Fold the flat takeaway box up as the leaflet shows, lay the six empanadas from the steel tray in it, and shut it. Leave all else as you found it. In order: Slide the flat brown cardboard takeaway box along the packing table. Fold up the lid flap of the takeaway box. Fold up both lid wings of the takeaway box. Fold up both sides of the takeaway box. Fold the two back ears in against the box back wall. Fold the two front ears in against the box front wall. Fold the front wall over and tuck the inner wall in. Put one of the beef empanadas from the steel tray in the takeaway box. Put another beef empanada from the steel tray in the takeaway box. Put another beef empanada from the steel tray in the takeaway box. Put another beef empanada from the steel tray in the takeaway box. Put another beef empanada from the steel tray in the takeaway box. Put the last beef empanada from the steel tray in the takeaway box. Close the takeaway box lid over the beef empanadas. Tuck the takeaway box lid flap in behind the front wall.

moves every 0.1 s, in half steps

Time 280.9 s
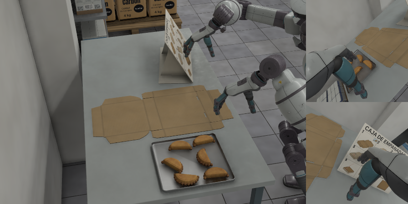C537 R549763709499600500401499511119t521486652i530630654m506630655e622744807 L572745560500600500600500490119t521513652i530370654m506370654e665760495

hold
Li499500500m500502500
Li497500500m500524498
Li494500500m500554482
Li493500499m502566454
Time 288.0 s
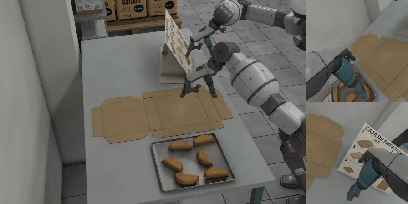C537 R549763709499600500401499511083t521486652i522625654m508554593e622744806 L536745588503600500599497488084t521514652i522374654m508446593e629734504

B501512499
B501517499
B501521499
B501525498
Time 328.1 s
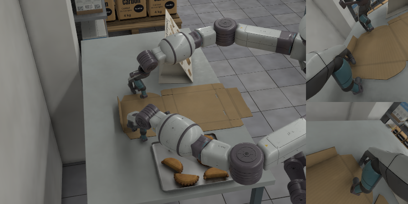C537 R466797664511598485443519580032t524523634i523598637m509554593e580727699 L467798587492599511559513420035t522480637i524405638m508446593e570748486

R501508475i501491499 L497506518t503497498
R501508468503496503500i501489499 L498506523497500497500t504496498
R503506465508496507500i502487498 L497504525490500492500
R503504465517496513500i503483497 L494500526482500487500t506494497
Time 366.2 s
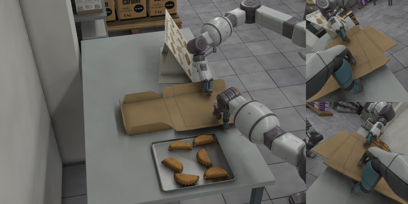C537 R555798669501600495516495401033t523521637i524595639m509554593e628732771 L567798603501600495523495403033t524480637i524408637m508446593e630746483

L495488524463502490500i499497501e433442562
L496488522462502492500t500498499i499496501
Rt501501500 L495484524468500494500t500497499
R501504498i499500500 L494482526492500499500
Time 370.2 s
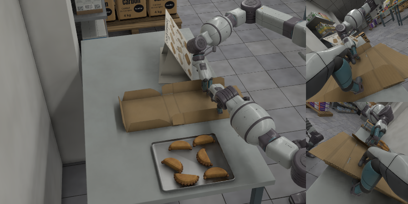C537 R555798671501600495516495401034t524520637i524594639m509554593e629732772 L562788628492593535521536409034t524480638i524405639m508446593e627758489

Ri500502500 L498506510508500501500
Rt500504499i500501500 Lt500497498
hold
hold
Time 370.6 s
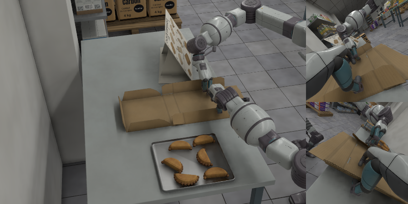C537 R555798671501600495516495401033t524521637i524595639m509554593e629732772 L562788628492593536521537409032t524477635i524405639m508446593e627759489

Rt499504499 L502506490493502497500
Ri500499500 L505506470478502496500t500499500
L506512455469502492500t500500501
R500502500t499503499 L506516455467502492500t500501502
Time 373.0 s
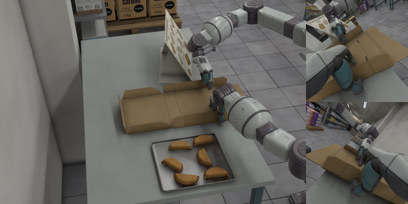C537 R556788664504594465513465407037t524516639i524594638m509554593e633734774 L563797616499600505522505403038t525484639i524406638m508446593e623748490

R504508495509498499500t497518489 Lt499482490
R501508503513498501500t498516490
R499508508515498501500m500500501 Lt499482489
R496504509518498503500m500500503 Li499498502
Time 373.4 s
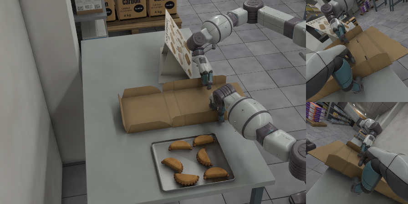C537 R555790668503597476514476404028t524526634i524594638m509554590e632733774 L564797616499600506522506403035t525478637i523400638m508445592e624749490

R497504507525500503500t498509493 L501512515498500499500i500501502
R498502506528500504500t498507495m500501504e483478489 Li500503502
R500500506528498504500m500500505 Lt499490493i500505502
R499498502520498503500t500505497m500500502 L501510509t498493494i500506502
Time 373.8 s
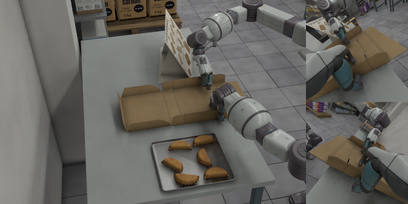C537 R555791672501600495515494401026t522528631i524594638m509555594e630730773 L564797618499600507522507403030t525472633i523399638m508445592e623749490

Rt500504499m500500499 Lt498494496i501507502m500501502
Rt500502500 Lt497495496i501508501
Rt500501501m500500499 Lt497496498i501509501
Rt500501501 Lt497496498i501508500
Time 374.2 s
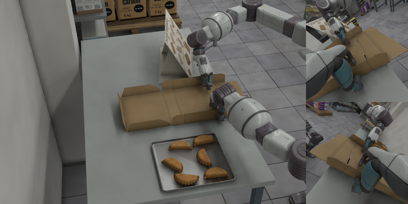C537 R555791672500600496515496401027t522527632i524594638m509555593e630729773 L564797618499600507522507403029t524474633i523404639m508446592e623749490

Rt500500502 Li501506500
Rt501500502 Lt497497499
Rt501500502
R499500497t501501502 Lt498498500i500501500m501501501
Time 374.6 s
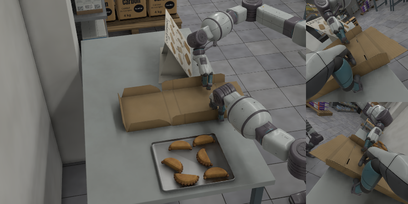C537 R555790672500600497515497401032t522522636i524594638m509555593e630729772 L564798618499600506522506403027t523474633i524409639m508446594e623749491

Rt501501501 Lt498499501
Rt502502500 Li500499500
R499502497502500501500 Lt498500502
R499506502512500502500t502503499 L502508494t498500503i500498501m499499499
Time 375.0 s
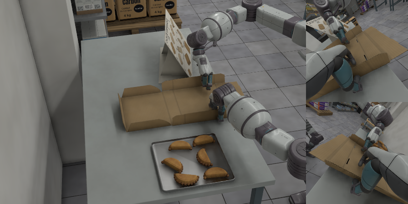C537 R555791672500600498515498401033t524521637i524594638m509555593e629729772 L564798618499600506522506403027t521475635i524409638m509447594e623749491

R500512506525500503500 L503506486t498501503i499497501
R500514506533500504500 L505506482t500501502
R499514504535500505500 L503506486i500498501
R501516498535500505500 Lt502501501
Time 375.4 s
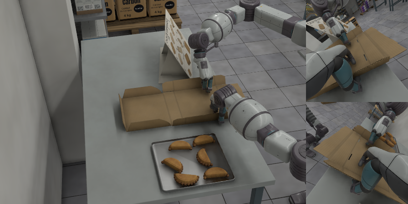C537 R555794674498598519514520403031t525523637i524595638m509555593e625727770 L564798615499600506522506403031t521477637i524405639m508446593e624749489

R501516496534500506500e467476475 L500504500
R500510496524500505500e474482479 Lt503501500
Rt499501499 Lt502501499
hold
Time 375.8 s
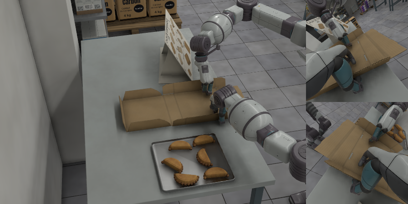C537 R555795674496595532513532406031t524523637i524594638m509555593e621725766 L564799615499600506522506403033t524478637i524405639m508446593e624750489

Rt499500499 Li499500499
Li500500499
R503506497490500498500
R506510496475502497500
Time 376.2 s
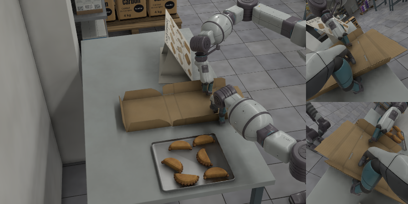C537 R555796674496596529514530405032t524522636i524594638m509555593e621725767 L564799615499600505522505403033t524479637i524405638m508446593e624750489

R506514496467502496500 L499502502494502500500
R505516493467502496500 L501502503488502498500
R504514484474500496500 L501502496486502497500t500499499
R503512475484500496500i499503502 L504502484488502498500
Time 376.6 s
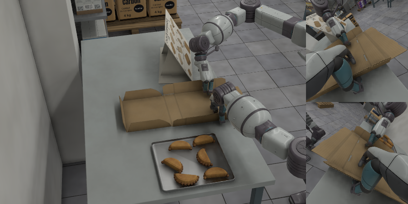C537 R556798671499600506513506401031t524522636i524591637m509555593e627730771 L565799615500600499521498402034t524479637i524406637m508446593e622747491

R503508465492498499500t499500500i499504502 L506502472492500499500t500498499i500500501e505480491
R505508459498496499500i499505502 L509504465
R506508457t500500501i499506503 L510504463496498499500
R504508461502498501500i499507502e477492483 L507504464t499498499
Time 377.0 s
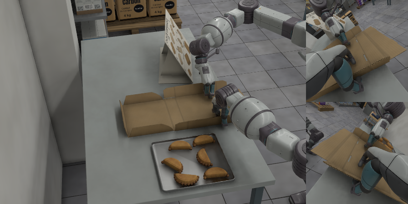C537 R557798663499600504515504401031t523521637i524591637m509555593e624731769 L567798607501600496522496402033t524479637i524406637m508446593e625745487

R502508473t499500500e483494487 L505504476498498499500i499500502
Rt499501500i498508503 Lt499498499
L500506500
R500508500i498508503
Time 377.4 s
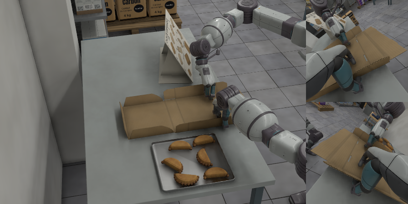C537 R557798661499600504515504401032t523521637i524593638m509555593e622730767 L567798605500600497522497403032t523478637i524407638m508446593e628745485

Rt499501500
Li500499501
R499506502508498501500i498508502 Lt500498499i500498501
R498500512523500502500t499502499 L499508502500502500500
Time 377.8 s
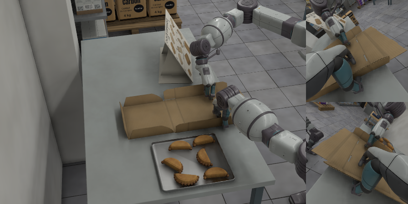C537 R557797662499600506516506401033t522521637i524596638m509555593e622730767 L567798605500600497522497403032t524478637i524406638m508446593e628745485

R498496516535500505500i499507502 L499508502502502501500
R498496510540500507500t500501499
R498498499540500507500i500500502 Li499498501
R501498487538500506500t501501500i500497502e451464454 L498508506
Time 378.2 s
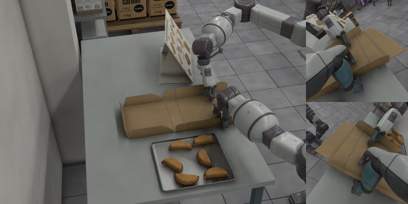C537 R557795663495595530514531406036t522522637i523602639m509555593e616725762 L567798605500600498522498402032t524478636i524406638m508446593e628746484

R502496477528500504500i500495502 L497508507
R504494472510500502500t501501499i500496501 L498508510
R506490472490500498500i500498500 L498508510
R504488478476500495500t501502499i500498499 Lt499499500
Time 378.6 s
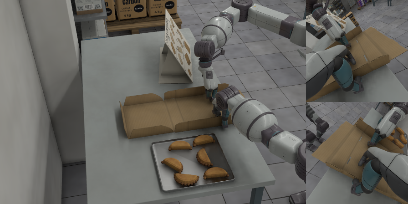C537 R558793658495595532514533407034t523521637i523596640m509555593e612722758 L567798606500600498522498402031t524478636i524408638m508446593e628746485

R503486482466500494500t501502499i500498499 L499508508i499495502
R502488484462500494500i500499499
R501488485462500494500 L500508506i499494502
R501490485462500494500t500503498i500500499
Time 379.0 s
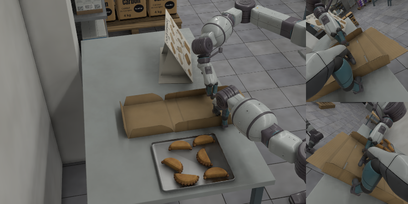C537 R558791655499600510515510402033t524521637i524595639m509555593e618727764 L567798607500600498522498402032t524479636i524407638m508446593e628746485

R501492487462500494500e528520523 Li499494502
R502494488462500494500
R501494487462502494500
R501498487460502493500t499503498
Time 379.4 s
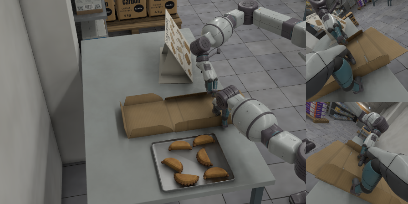C537 R559789651503598480515480403032t524522636i524595638m509555593e623732768 L567798607500600498522498402033t523479636i524406638m508446593e627746485

R500500489466500494500 Lt500498500i499495501
R500502494480500497500
Li499495501
Rt499501500
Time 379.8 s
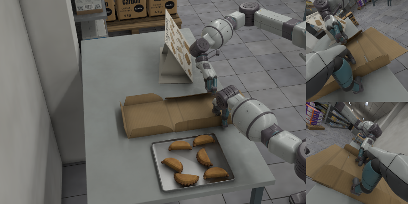C537 R559788650504595469514468406031t524523635i524595638m509555593e626736770 L567798607500600498522498402033t523479637i524405638m508446593e627746485

Rt499501501
Rt499500501 Li499495502
R498488506t499497507i499503506 L500506500t498501506i498491508
R494462521t499491514i498507512e509486505 L500502494t498507512i496487513
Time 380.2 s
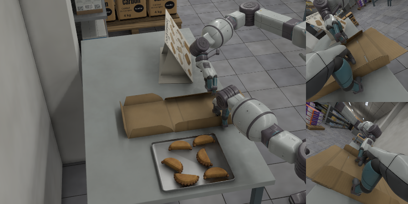C537 R559786651505595468514468406035t523521639i523597642m509555593e627735770 L567797606500600499522499402035t523480640i523404642m508446593e627746485

R491450529t497491516i498508515e514482509 L503488486t498506514i497483516
R492458527t498492512i499506509e514488509 L502472484t499507510i498485512
R491478518t498495505i500509504e507494505 L499452487498498499500t501509505i500485505
R488492508500504500500t500494501i500511501 L496426494498496499500t502511502i501493500
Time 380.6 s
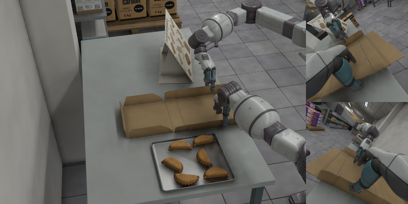C537 R557778656505595468514468406052t521509654i521609655m509555593e629733772 L567789604500600499522499403055t522491653i521386656m508446593e629743483

R470496499505514504500t502490499i500512500 L495430502498484499500t503513501i500493499
R441494497510528508500t497485499i500511500 L490456509500470500500t496512500i500494499
R416492496514540509500t501486499i500508500 L485480511500458500500t498509499e498470499
R403492495515546512500t500492500e482474487 L482490513502454501500t499504500e498472499
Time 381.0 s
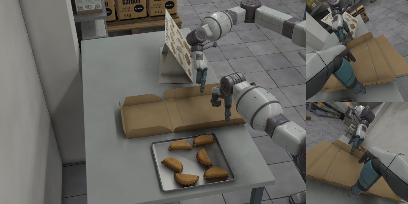C537 R544777655494597475494475403076t521493653i521623655m509555593e627731771 L565780605501600498544498410072t520505653i521380655m508446593e628736483

R401492495516548515500e475470482 L482492514501452503500t501501500
R399490496516548515500t500501500e472466479 L484492515501452503500
R399490496516550515500 L484492515501450503500
R397490495518550515500 L483492517501450503500
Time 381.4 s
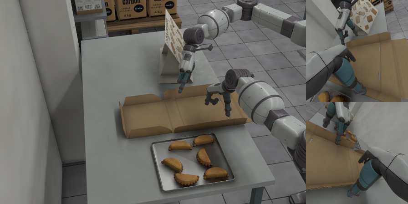C537 R523776655480598491463484408075t521493653i521623655m509555593e621724766 L561778609500600500573499431072t521505653i521380655m508446593e626731485

R400492494518548515500 L484496515499452502500
R398492493517548517500e450466451 L482494514499452502500
R401496495516546515500e449470444 L484496515499452502500
R408498495516544515500e447474443 L484498515499456504500
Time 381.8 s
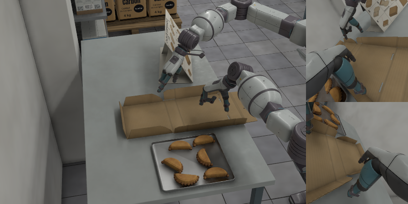C537 R501774655473596510436490424075t521493653i521623655m509555593e610718756 L557777612500600500592500460072t521505653i521380655m508446593e621729491

R429508496512534513500 L487510512499466504500
R455522500509522510500 L493526506499480502500
R478536502 L499540504500490500500
R492544505 L500546500e499520502
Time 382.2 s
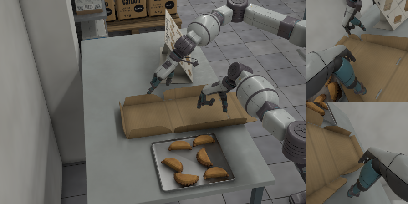C537 R493779656471594518427490433075t521493653i521623655m509555593e603718749 L556783613500600500596500473072t521505653i521380655m508446593e618732495

R498548506 L500548500e500520500
R500548504 L500548500e503526499
R501536503 L502538501e502524501
R499514502 Le501506498
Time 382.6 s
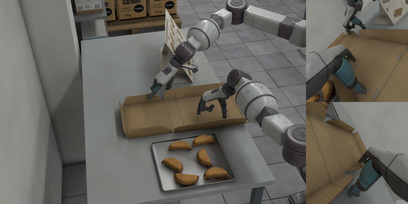C537 R493787656470594519427490433075t521493653i521623655m509555593e603721749 L556791613499600500596501473072t521505653i521380655m508446593e618736495

hold
hold
L500500500
hold
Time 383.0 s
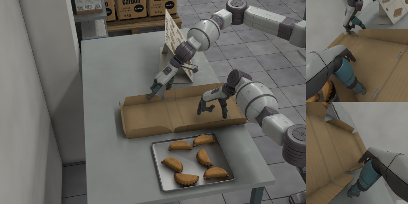C537 R493788657470593519427490433075t521493653i521623655m509555593e603722749 L556791613499600500596501473072t521505653i521380655m508446593e618736495

R500502500
L498502499
hold
hold
R501500498 L500502500
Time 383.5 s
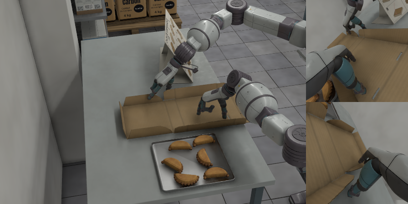C537 R493788657470593519427490433075t521493653i521623655m509555593e603722749 L556792613499600500596501473072t521505653i521380655m508446593e618736495

R501504492500502500500 L500508496499502502500
R501508485500504500500 L498514493
R501510481 L497516490500502500500
R500508478500502500500 L497516490
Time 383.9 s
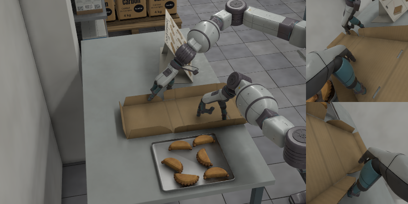C537 R493789654470594519426490434076t521493653i521623655m509555593e602722747 L556794612499600500596501472072t521505653i521380655m508446593e619738494

R498502471e484494479 L498510493500502500500
R497496458500502500500e479488471
R501490447 L501506498
R508492445 Lt500498500
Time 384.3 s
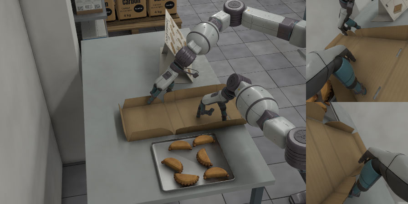C537 R493788646471594519425490435076t520492653i521623655m509555593e598721742 L555795611499600500596501471073t521506653i521380655m508446593e619738493

R520490452t502500501
R534490462
R546490475
R552490488t505501500e511490515 Lt500498500
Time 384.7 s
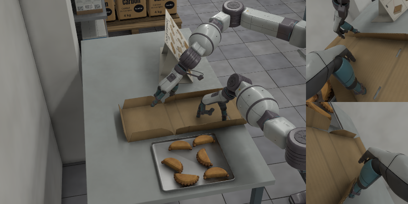C537 R499786638470593519425490434075t517493653i521623655m509555593e597721740 L556794611498600500596502471073t521505653i521379655m508446593e620738493

R548496503t507500500
R542500514t509498500
R528502515500502500500t508498500 Lt500497501i501500500
R515500512
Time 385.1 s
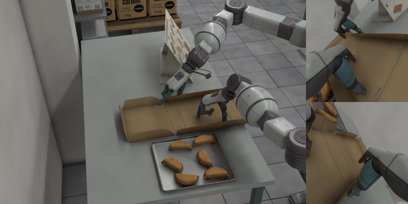C537 R507785640470593519425489434076t521493653i521623655m509555593e600720745 L556795611499600500596501471074t521506653i521379655m508446593e619738493

R507500505t505499500
hold
Lt500496501
hold
R499496497t503500500 Lt501496501
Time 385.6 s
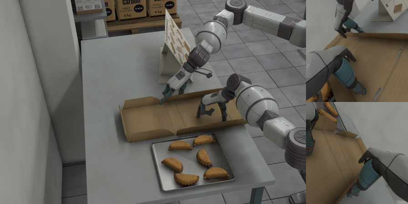C537 R508785641470593519425490434076t523492653i521623655m509555593e601720746 L556795611499600500596501471073t521506653i521379655m508446593e619738493

R496474494t502500500 Lt501495501
R490448492e497474492 L499502502
R487436489t501501500e494466487 L500478500
R487444489t499503500i500499500 L498448499t501498501i500498500
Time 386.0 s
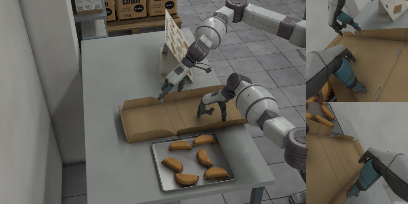C537 R506775639470593519425490434076t524492653i521623655m509555593e601716745 L555792611499600500596501471069t521502654i522379655m508446593e619738493

R492456493498502499500t497503501i500498501 L489416496t501503500
R509472499497502497500t497509502i500492502m500500497 L478414491502502501500t500505499e501452498
R542488507493502491500t499501500i500499500m500499500 L442436473501504503500e505464493
R575506518489504485500t500505501i500496501m500500499 L410468455502506505500e507488492
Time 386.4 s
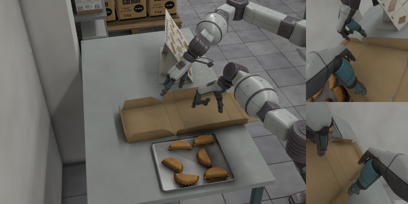C537 R512770639474595516424490436068t521498654i521618656m509554592e602714746 L547777607498600500595502469075t522507653i522377655m508446593e620729492

R590514522487506482500t500510501i500491502m500500497 L392486446502506505500e507504492
R595514521488506481500t500517501i501484502m500500496 L388490445502506505500e503506497
R595512521488504481500m500500496 L388490445503506508500e500506500
R595516521486504480500m500500496 L391490444503506508500e496506505
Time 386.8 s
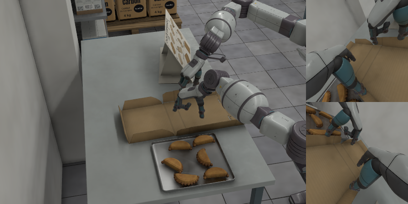C537 R532773643487599508421494439045t522513655i522603658m509554588e611716756 L524775596494600502593506465075t522507653i522377655m508446593e620729492

R594516523486506480500t500483498i500517497m500500505 L391490444502506507500e492506510
R588520521488506481500i499518497 L398494448502506507500e487508517
R566536517490504486500 L423516460e491518512
R540550509493502491500 L453538471502502505500e496524505
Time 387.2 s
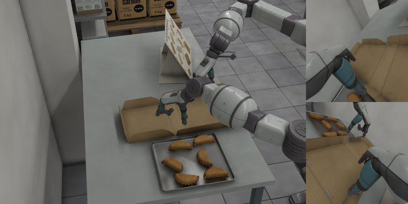C537 R548779646497600500418498443070t522496654i521620655m509554593e620719765 L506775586491600504592509461075t522507653i522377655m508446593e618731495

R520562503 L479560483
R506560500 L491560490
R502548501501500498500 L500546496
R500530500 L503534499
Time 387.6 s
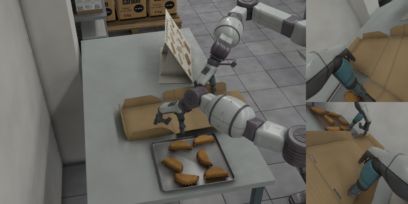C537 R550790647499600500418499443072t522495653i521621655m509554593e621724766 L504785584491599504591510461078t519509652i522377655m508446593e618737495

R498514499 L500522500t503497501
R498506499 L500510500
Lt503497501
hold
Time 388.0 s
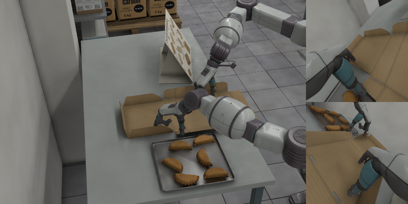C537 R550791646499600500418499443072t522495653i521621655m509554593e620725766 L504787584490599504591510461076t520508653i522377655m508446593e618738495

L501502503t503498501
R500508504500498500500 L501506509500498500500
R502514507 L502510516
R501518509500496500500e504500501 L503512520499498502500
